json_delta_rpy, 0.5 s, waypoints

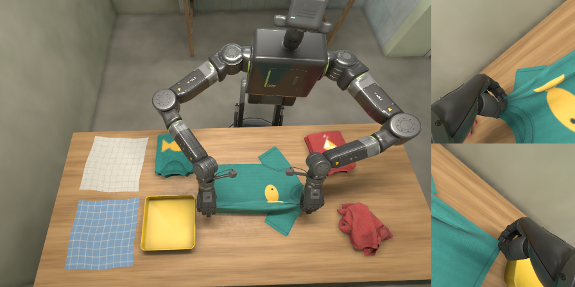R 591 -261 75, 1 0 -100, 99 12 1, 0, tips 16 47 121, 21 60 126, 3 56 124, -12 53 122, -27 55 110. L 546 119 75, 1 0 -100, -99 -11 -1, 0, tips 15 -46 122, 18 -60 125, 5 -57 125, -13 -54 122, -28 -56 109. Base. Camera 758 -221 1074, -42 -4 -91, -9 100 -1

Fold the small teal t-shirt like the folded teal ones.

{"right": {"position": {"x": 2.2, "y": -0.8, "z": 36.8}, "rotation": {"roll": 0.0, "pitch": -0.1, "yaw": 0.0}, "thumb": {"thumb_x": 2.7, "thumb_y": 22.3, "thumb_z": -12.7}, "index": {"index_x": -1.2, "index_y": -19.7, "index_z": -7.8}, "middle": {"middle_x": 0.7, "middle_y": -6.5, "middle_z": -3.2}, "ring": {"ring_x": 0.0, "ring_y": 0.9, "ring_z": 0.0}, "little": {"little_x": 0.1, "little_y": 0.0, "little_z": 0.0}}, "left": {"position": {"x": 1.9, "y": 1.3, "z": 36.3}, "rotation": {"roll": 0.0, "pitch": 0.7, "yaw": -0.5}, "grip": 0.01, "thumb": {"thumb_x": 3.8, "thumb_y": -24.4, "thumb_z": -13.2}, "index": {"index_x": 1.7, "index_y": 18.6, "index_z": -7.2}, "middle": {"middle_x": -0.3, "middle_y": 7.5, "middle_z": -3.4}, "ring": {"ring_x": 0.0, "ring_y": -0.3, "ring_z": 0.0}, "little": {"little_x": 0.1, "little_y": -0.7, "little_z": 0.0}}}
